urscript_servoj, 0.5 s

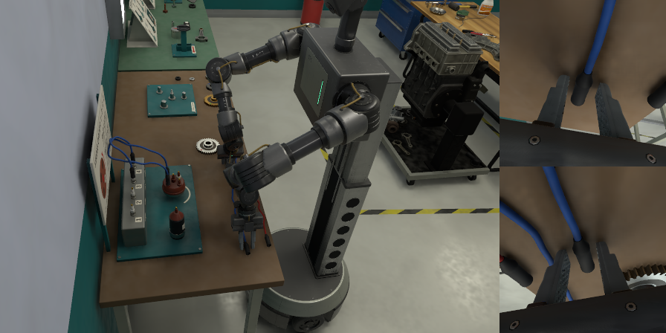R joints 75 0 -134 93 -71 -14 -80, 382 -188 17, -1 -41 -91, 100 -2 0, 31. L joints 74 17 -131 98 -72 -25 -93, 395 292 18, 1 41 -91, -100 2 0, 31. Torso joints 893. Base. Camera 693 1225 1251, -21 -72 -66, -97 21 8
servoj([1.3004, -0.0035, -2.3444, 1.6186, -1.2416, -0.2494, -1.3881]) # right
rq_move(183) # right
servoj([1.2861, 0.2992, -2.2870, 1.7066, -1.2493, -0.4295, -1.6279]) # left
rq_move(183) # left
set_torso([0.893])
set_base([0.000, 0.000, 0.0000])

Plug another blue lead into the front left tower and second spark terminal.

servoj([1.3000, -0.0038, -2.3444, 1.6167, -1.2414, -0.2487, -1.3895]) # right
rq_move(255) # right
servoj([1.2857, 0.2991, -2.2871, 1.7049, -1.2486, -0.4289, -1.6294]) # left
rq_move(255) # left
set_base([0.000, 0.000, -0.0001])
